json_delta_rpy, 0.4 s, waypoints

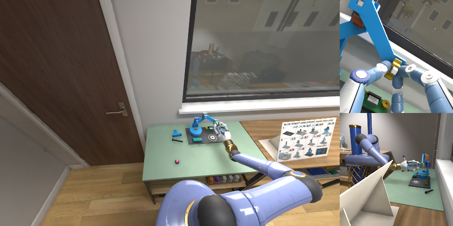R 599 -277 966, 98 10 14, 10 -99 3, 8, tips 0 -18 151, 6 6 145, -6 6 145. Base. Camera 23 144 1622, 75 -6 -66, -8 -100 0

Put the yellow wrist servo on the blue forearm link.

{"arm": {"position": {"x": 9.5, "y": -0.1, "z": 0.6}, "rotation": {"roll": 0.0, "pitch": 0.0, "yaw": 0.5}, "grip": 0.00, "thumb": {"thumb_x": 0.0, "thumb_y": 20.6, "thumb_z": -9.2}, "index": {"index_x": -7.5, "index_y": -11.7, "index_z": -6.8}, "middle": {"middle_x": 7.7, "middle_y": -11.7, "middle_z": -6.9}}, "base": {"forward": -0.1, "left": 0.2, "turn_left": 0.0}}
